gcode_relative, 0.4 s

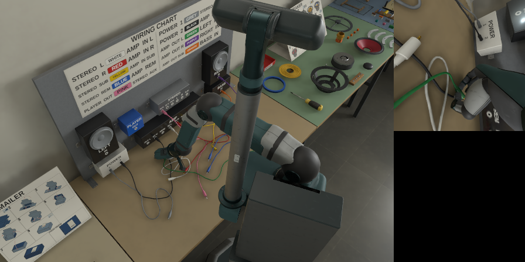R 238 573 1, 45 8 -89, -29 95 -7, 2, tips 17 34 106, 18 58 108, 6 44 69. Base. Camera -579 94 1326, 60 23 -77, 36 -93 0

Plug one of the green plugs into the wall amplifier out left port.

G91 G1 X0.5 Y1.1 Z0.6 A3.7 B-6.9 C5.6 S0.0
